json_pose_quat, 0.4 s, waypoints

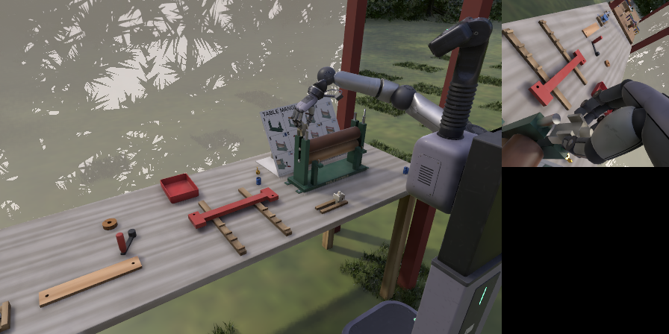R 536 139 277, 8 1 -100, 0 100 1, 24, tips 12 20 104, 18 57 106, 4 57 106, -11 54 102. Base. Camera -450 947 771, 77 -44 -47, -51 -86 -3
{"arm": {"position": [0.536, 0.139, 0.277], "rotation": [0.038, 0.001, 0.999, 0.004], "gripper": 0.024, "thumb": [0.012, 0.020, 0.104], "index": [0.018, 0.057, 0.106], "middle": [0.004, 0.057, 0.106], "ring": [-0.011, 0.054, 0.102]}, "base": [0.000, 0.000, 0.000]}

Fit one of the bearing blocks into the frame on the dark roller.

{"arm": {"position": [0.535, 0.139, 0.275], "rotation": [0.062, 0.002, 0.998, 0.009], "gripper": 0.010, "thumb": [0.015, 0.045, 0.095], "index": [0.017, 0.042, 0.101], "middle": [0.004, 0.047, 0.102], "ring": [-0.010, 0.053, 0.101]}}
